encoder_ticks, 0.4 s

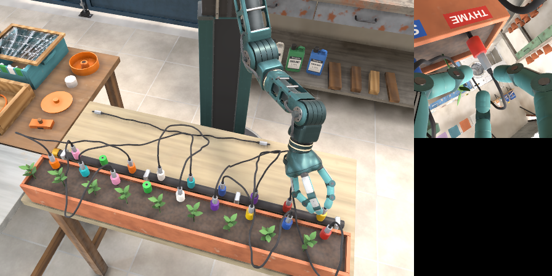R joints -21 32 70 -15 -82 -21, 678 207 176, 76 35 -55, 28 59 76, 28, tips 0 -22 153, 20 11 152, -19 11 152. Torso joints 776. Base. Camera 1106 -78 982, -63 0 -78, 0 100 0
1811,2409,2843,1883,1120,1811,28,0,-22,153,20,11,152,-19,11,152,776,0,0,2048

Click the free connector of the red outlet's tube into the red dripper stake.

1868,2278,3138,2097,926,1929,29,0,-23,153,20,12,152,-19,12,152,776,0,0,2048
